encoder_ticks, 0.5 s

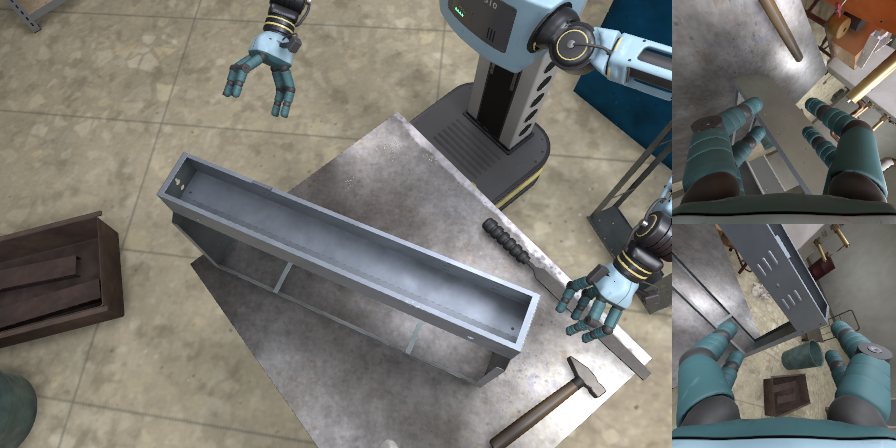R joints 88 36 -62 90 -118 53 -117, 668 -66 397, 80 48 -37, 56 -37 74, 98, tips 19 -57 131, 19 57 131, -19 57 131, -19 -57 131. L joints 51 114 -59 93 -61 38 17, 454 631 223, 73 7 -68, 49 65 58, 43, tips 19 30 131, 19 -30 131, -19 -30 131, -19 30 131. Torso joints 506. Camera 862 590 1276, -16 -36 -92, -79 61 -10
3053,2453,1344,3073,705,2653,718,98,19,-57,131,19,57,131,-19,57,131,-19,-57,131,2625,3343,1375,3103,1359,2481,2237,43,19,30,131,19,-30,131,-19,-30,131,-19,30,131,506

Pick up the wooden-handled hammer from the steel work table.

3026,2402,1293,2975,586,2487,588,98,19,-57,131,19,57,131,-19,57,131,-19,-57,131,2531,3224,1386,2940,1342,2432,2477,43,19,30,131,19,-30,132,-19,-30,132,-19,30,132,506
